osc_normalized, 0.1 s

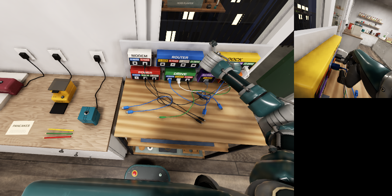R 621 -418 179, 36 -33 -87, -11 -94 31, 11, tips 18 28 106, 17 65 108, 6 43 74, -10 40 66, -22 39 59. Base. Head 3 57. Camera 123 -1 665, 54 3 -84, 5 -100 0

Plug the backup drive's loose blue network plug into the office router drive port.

[-0.013, 0.006, 0.014, 0.000, 0.000, 0.000, 0.77, 0.000, 0.000, 0.000, 0.000, 0.000, 0.000, 0.000, 0.000, 0.000, 0.000, 0.000, 0.000, 0.000, 0.000, 0.000, 0.000, 0.000, 0.000, 0.000, 0.000]
